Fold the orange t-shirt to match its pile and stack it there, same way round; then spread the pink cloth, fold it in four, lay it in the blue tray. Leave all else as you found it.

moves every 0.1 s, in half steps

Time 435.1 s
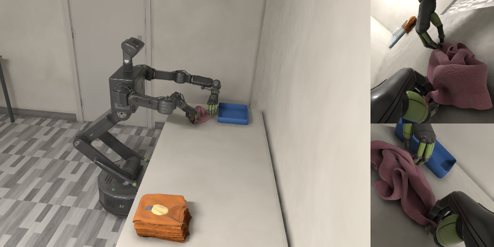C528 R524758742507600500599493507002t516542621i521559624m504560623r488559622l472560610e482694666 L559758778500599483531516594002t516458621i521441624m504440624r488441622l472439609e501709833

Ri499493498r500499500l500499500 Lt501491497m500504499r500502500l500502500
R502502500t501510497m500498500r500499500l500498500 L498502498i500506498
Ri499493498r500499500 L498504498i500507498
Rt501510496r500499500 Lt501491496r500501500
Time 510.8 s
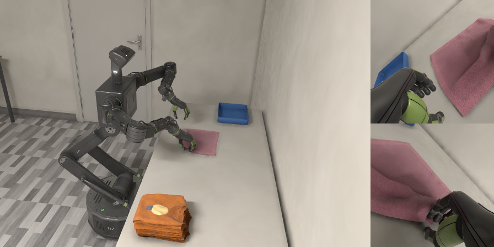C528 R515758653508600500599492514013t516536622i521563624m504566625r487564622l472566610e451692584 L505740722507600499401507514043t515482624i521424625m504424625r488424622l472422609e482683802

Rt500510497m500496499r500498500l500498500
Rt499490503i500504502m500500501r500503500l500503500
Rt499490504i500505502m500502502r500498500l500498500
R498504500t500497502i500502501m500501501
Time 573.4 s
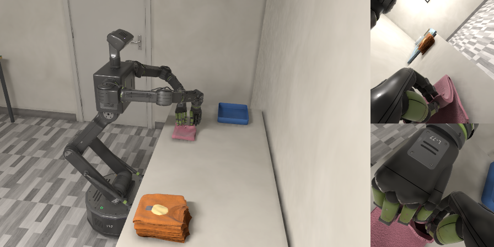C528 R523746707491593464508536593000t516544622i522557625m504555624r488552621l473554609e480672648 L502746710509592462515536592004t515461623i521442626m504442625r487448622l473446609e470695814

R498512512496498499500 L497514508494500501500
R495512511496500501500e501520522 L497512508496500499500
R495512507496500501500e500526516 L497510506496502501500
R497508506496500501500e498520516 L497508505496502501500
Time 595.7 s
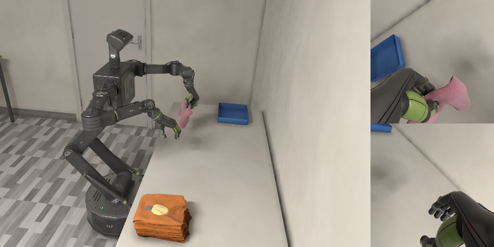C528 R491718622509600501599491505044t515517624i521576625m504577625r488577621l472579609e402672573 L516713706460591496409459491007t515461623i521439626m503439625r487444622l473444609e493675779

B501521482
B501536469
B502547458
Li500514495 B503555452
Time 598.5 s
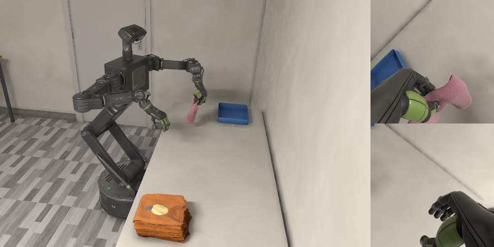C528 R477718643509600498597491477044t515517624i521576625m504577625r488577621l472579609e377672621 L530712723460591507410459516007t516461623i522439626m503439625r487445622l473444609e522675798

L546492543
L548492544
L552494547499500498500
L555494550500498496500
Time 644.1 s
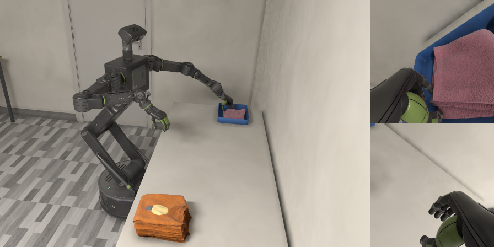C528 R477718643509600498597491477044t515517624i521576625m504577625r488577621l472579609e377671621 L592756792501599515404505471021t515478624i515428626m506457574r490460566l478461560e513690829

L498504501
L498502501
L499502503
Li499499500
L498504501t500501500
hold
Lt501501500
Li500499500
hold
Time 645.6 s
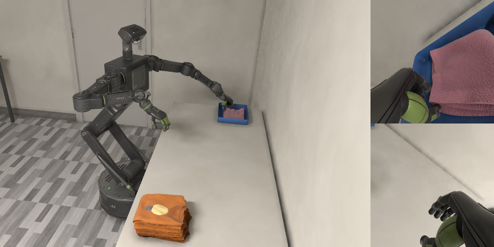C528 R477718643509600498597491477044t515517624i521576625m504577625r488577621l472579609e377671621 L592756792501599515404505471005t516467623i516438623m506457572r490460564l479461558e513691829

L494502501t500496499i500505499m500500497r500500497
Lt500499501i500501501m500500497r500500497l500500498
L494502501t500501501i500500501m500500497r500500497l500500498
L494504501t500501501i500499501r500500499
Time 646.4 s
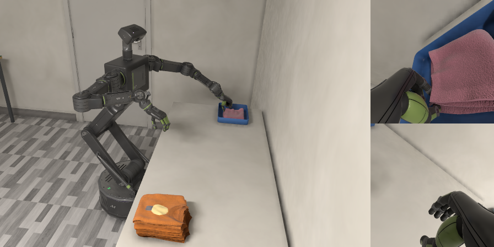C528 R477718643509600498597491477044t515517624i521576625m504577625r488577621l472579609e377671621 L591757791501599515404505471005t515468623i516439624m506458571r490460563l478461557e513691830

L495504502t500501501r500500503
L495504502t501493499i501505499m500499500
L495504502t502485495i502513496m500500497r500500497l501499498
L495504502t502479492i503519493
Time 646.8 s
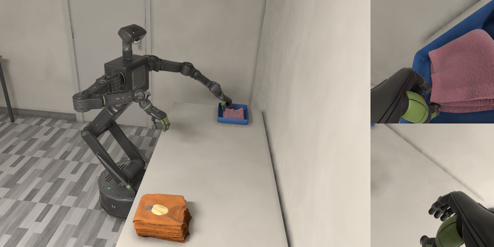C528 R477718643509600498597491477044t515517624i521576625m504577625r488577621l472579609e377671621 L590757791501599515404505471000t516463623i516442624m507457573r490460565l479461559e513691830

L494504501i503516494m500500497l501499497
L494504501m500500497r500500497l500500498
L494504501m500500497l500500498
L494504501499500503500m500500497r500500497l500500498
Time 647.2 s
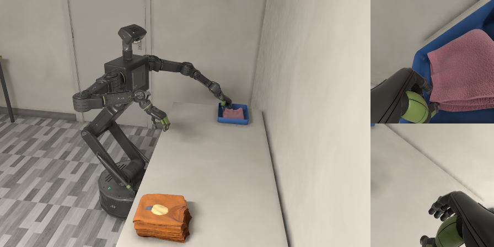C528 R477718643509600498597491477044t515517624i521576625m504577625r488577621l472579609e377671621 L590757791501599515404505471000t516461622i518443624m507457569r491460561l479460555e512691830

Lt501485495i501516494m500500497r499500497l500499498
Lm500500497l500499498
Lt501484494m500500497r500499498l500499498
Li503517493l500499498
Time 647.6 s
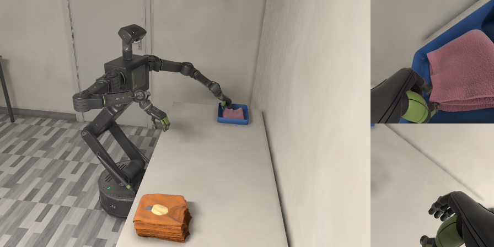C528 R477718643509600498597491477044t515517624i521576625m504577625r488577621l472579609e377671621 L589757791501599514404505471000t515461622i516443624m507457566r490460558l478459553e513691830

Lt502486495i503515494m500499498r500499499
Lt502487496i503514495r500499499l500499499
Lt501488496i502512496m500499499
Lt501489496r499499499
L496504502t501492497i501510497r499499499
L497500503t501494498i501508498
L497498503501498502500t501495499i501506498
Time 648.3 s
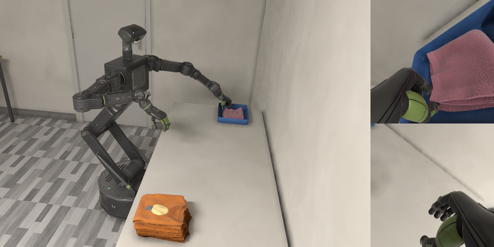C528 R477718643509600498597491477044t515517624i521576625m504577625r488577621l472579609e377671621 L589756791501599514404505471000t515461623i516443624m507455563r490457556l478458551e512691830

L497494503t500496499i500505499
L498494501t500497499i500503499m500500501r500500501l501501501
Lt500498500i500502500m500500502r500500502
Lt500499500i500501500m500501504r500501503l501501502
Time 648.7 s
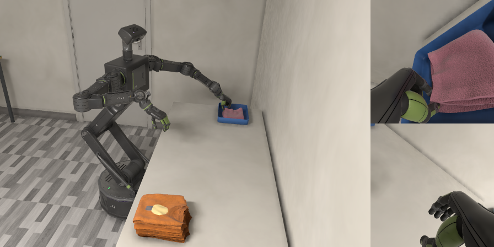C528 R477718643509600498597491477044t515517624i521576625m504577625r488577621l472579609e377671621 L589756791500599515405504471000t515462623i516443625m507455563r490457556l478458552e513690830

Lt500499500m500501504r500501504l501501503
Li500501500m500501504r500501504l500501503
Lt500499500r500500502l501501502
L496496502t500501500i500499500m499500502r500501503l501501502
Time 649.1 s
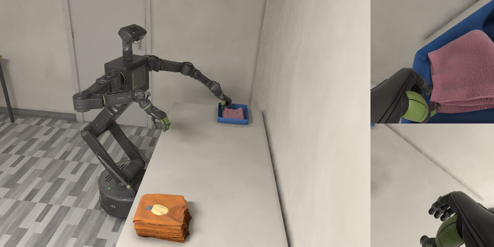C528 R477718643509600498597491477044t515517624i521576625m504577625r488577621l472579609e377671621 L589756791500599515405504471000t515463624i516442625m507457569r490459561l478460555e513690830

L496494500t500505500i499496500m499500505r500502503l501501503
L496494500t500506500i499495500r500502503l500501503
L496494500t500506500i499494500r500500502
Lm500500502r500500502l500500502
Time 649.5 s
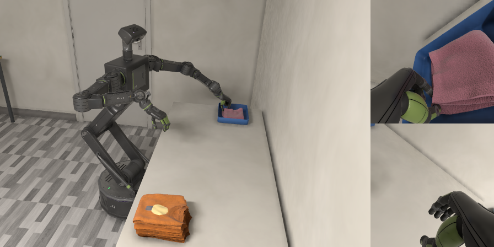C528 R477718643509600498597491477044t515517624i521576625m504577625r488577621l472579609e377671621 L589755791499599515405504470005t515468624i515439625m506457573r490461564l479461558e512690831

L496496500t500504500i500496500m500500501r500499501
L496494500
L496494500t500504500i500497500
L496494500
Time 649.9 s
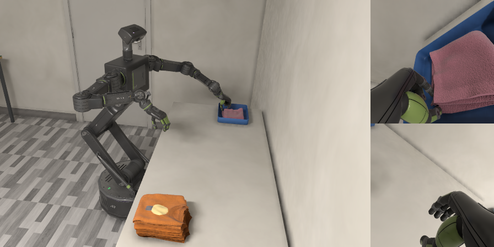C528 R477718643509600498597491477044t515517624i521576625m504577625r488577621l472579609e377671621 L588754791500599515405504470012t515472624i515434625m506457575r490460566l479461560e512690831

hold
hold
hold
L498490510499502498500
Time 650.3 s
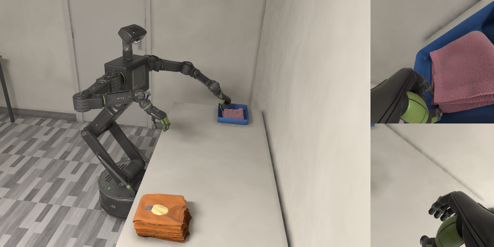C528 R477718643509600498597491477044t515517624i521576625m504577625r488577621l472579609e377671621 L588754791500599515404504471015t515474624i515433625m506457575r490460566l479461560e512690831

L497482519i500499500
L496476521
L497472517t500501500i499498500
L496466511
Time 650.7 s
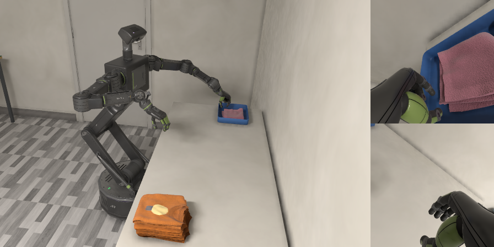C528 R477718643509600498597491477044t515517624i521576625m504577625r488577621l472579609e377671621 L587749795501599514404505471016t515475624i515432625m506457575r490460566l479461560e511688835

L496460506t501503500i500497500
L495456502t500502500i500498500
L495454502t500503500i500497500
L493456503500502500500
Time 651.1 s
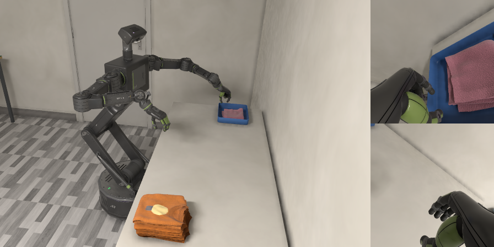C528 R477718643509600498597491477044t515517624i521576625m504577625r488577621l472579609e377671621 L586739795501599514404505472020t515478624i515429625m506457575r490460566l479461560e510685838

L493458503499504498500t500505500i500495500
L488460499497508497500
L483462497497512497500t500506500i500495500
L478462495497514497500t500504500
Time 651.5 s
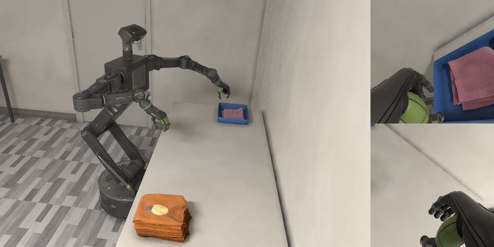C528 R477718643509600498597491477044t515517624i521576625m504577625r488577621l472579609e377671621 L584731795504599512403506478028t515483624i515423625m506457575r490460566l479461560e508682842

L474464492497514497500t500505500i500496500
L473468488495514498500i500497500
L472470486495514498500t501504500i500495500
L470472487497514497500
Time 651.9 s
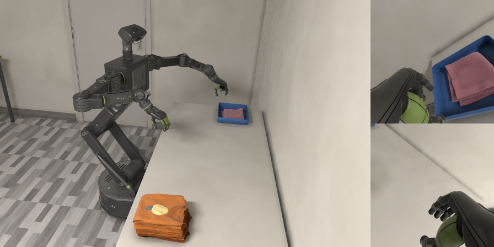C528 R477718643509600498597491477044t515517624i521576625m504577625r488577621l472579609e377671621 L578724792507599509401508489035t515488624i515419625m506457575r490460566l479461560e505680847

L469476485497512497500t500504500i500496500
L472480486497510497500
L475484487497508499500e493488510
L484490494
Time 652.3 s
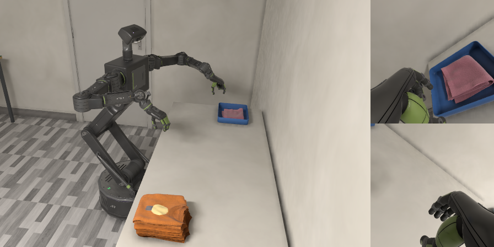C528 R477718643509600498597491477044t515517624i521576625m504577625r488577621l472579609e377672621 L573721789509599506401509495040t515491624i515416625m506457575r490460566l479461560e502678850

L495494498498502501500
hold
hold
Rt500497500i500503500m500503500r500503500l500503500 L485494491500504500500t500502500i500498500
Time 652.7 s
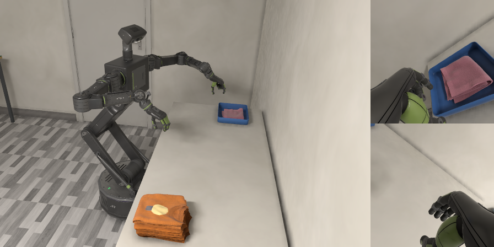C528 R477718643509600498597491477044t515517624i521576625m504577625r488577621l472579609e377672621 L572721789508599505400509496040t515491624i515416625m506457575r490460566l479461560e502677850

Rt500494500i500506500m500506500r500506500l500505500 L471490480500508500500t500504500i500496500
Rm500505500l500505500 L464488474500508500500
Rt500495500i500505500m500505500r500505500l500505500 L461486471498510501500t500505500i500495500
Rt500495500i500504500m500504500r500504500l500505500 L457486467498512501500
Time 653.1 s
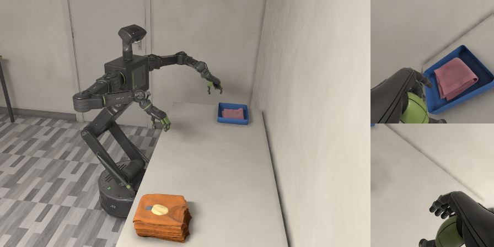C528 R477718643509600498597491477057t515511624i521583625m504583625r488584621l472586609e377672621 L565718782509600504400508504048t515496624i515410625m506457575r490460566l479461560e502677850

Rt500495500i500505500m500505500r500505500 L454486466498512501500t500505500i500495500
Rt500494500i500506500m500506500r500506500l500504499 L451484465499514503500
L451484463499514503500t500505500i500495500
Rt500493500i500506500m500506500r500506500l500506498 L450484461498514501500t500504500
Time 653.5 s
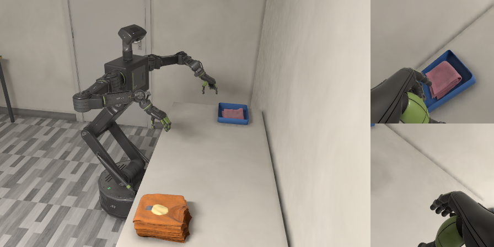C528 R477718643509600498597491477069t515505624i521589625m504589625r488590621l472591609e377672621 L556716775508600503401508512054t515500624i515406625m506457575r490460566l479461560e502677850

Rt500495500 L450482461498514501500t500505500i500495500
Rt500493500i500507500m500507500r500507500l500506497 L450482461497514503500t500504500
L450484461497514503500t500505500i500496499e511490486
Rt500493500i500506500m500507500r500507500l500505497 L451486463499512503500
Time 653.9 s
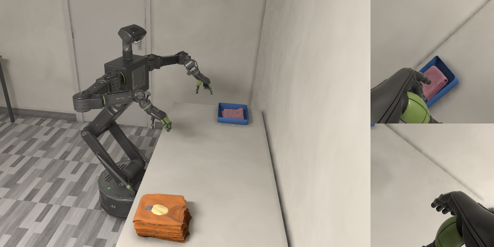C528 R477718643509600498597491477084t515497624i521597625m504596625r487597621l472597606e377672621 L545712766507600500403507523063t515507624i515400625m506457575r490460566l479461560e504676847

Ri500504500l500502499 L454486466498512501500t500504499i500496499
Rt500494500m500506500r500506500l500503499 L457486469498512501500
Rt500496499i500504500m500505500r500505500 L460486470499512503500t500503499i500497499
Rt501496499i500505499m500505500r500505500l500504498 L464488474499510503500
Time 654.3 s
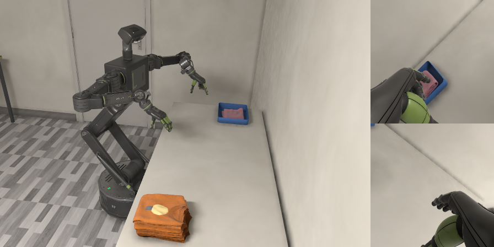C528 R477718643509600498597491477096t515489623i521603625m504604626r487605622l472601604e377671621 L534709758506600499406506532070t515511623i515396624m506457575r490460566l479461560e507675843

L469490479498508501500
L482492488
L494496496500502500500
hold
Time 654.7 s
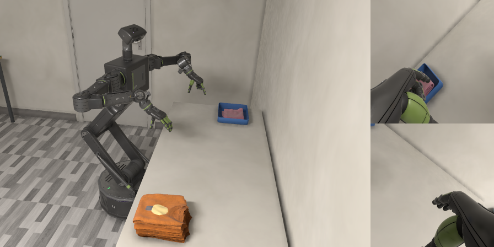C528 R477718643509600498597491477096t515488623i521605624m504606626r487607621l472604602e377671621 L531708756505600498406506535071t515512623i515395623m506457575r490460566l479461560e509675841

hold
hold
L499498503
hold
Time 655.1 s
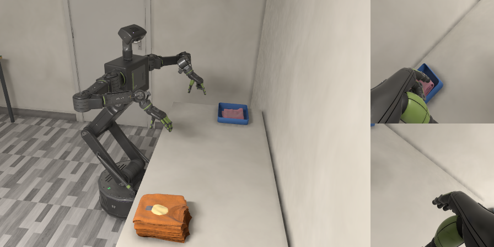C528 R477718643509600498597491477096t515488623i521606624m504606626r487607621l472604602e377671621 L531708756505600498407506535071t515512623i515395623m506457575r490460566l479461560e509675841

L499498503
hold
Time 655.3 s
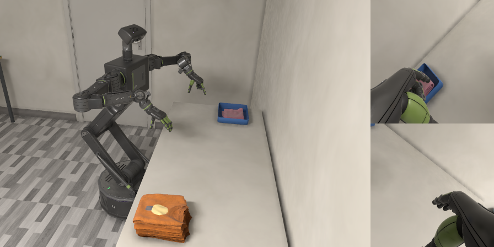C528 R477718643509600498597491477096t515488623i521606624m504606626r487607621l472604602e377671621 L531708756505600498407506535071t515512623i515395623m506457575r490460566l479461560e509675841

hold
hold
hold
hold
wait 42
done
